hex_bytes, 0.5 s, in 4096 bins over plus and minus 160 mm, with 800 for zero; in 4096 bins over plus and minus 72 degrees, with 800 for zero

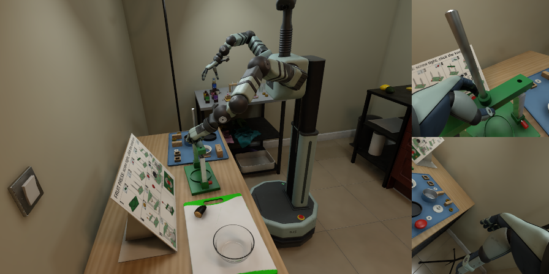R 5 371 1610, -5 99 -10, -97 -8 -21, 81, tips 13 -10 103, 18 89 104, 3 90 105, -11 90 102. L -77 476 920, -11 85 51, 97 -2 24, 26, tips 14 -18 104, 21 -57 105, 8 -56 105, -8 -36 47. Base. Camera 1529, -3 45 89, 100 7 0

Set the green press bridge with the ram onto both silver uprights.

8008008008008008000008008008008008008008008008008008008007C6804858800800800DCA800800800800800800800800800800800800800800800
